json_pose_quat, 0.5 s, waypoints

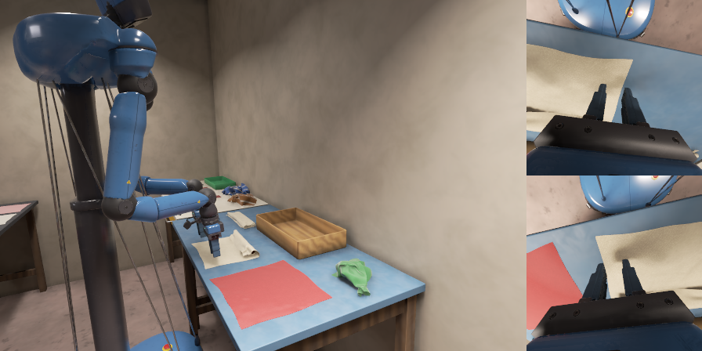R 298 -123 51, 8 0 -100, -4 100 -1, 30. L 289 110 51, 9 0 -100, -5 100 0, 30. Base. Camera 83 -1223 541, 36 92 -17, 93 -37 -4
{"right": {"position": [0.298, -0.123, 0.051], "rotation": [0.041, -0.019, 0.999, -0.003], "gripper": 0.030}, "left": {"position": [0.289, 0.110, 0.051], "rotation": [0.043, -0.023, 0.999, 0.001], "gripper": 0.030}, "base": [0.000, 0.000, 0.000]}

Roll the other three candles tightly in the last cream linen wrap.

{"right": {"position": [0.250, -0.125, 0.043], "rotation": [0.000, -0.019, 1.000, 0.003]}, "left": {"position": [0.239, 0.108, 0.041], "rotation": [0.001, -0.027, 1.000, 0.001]}}
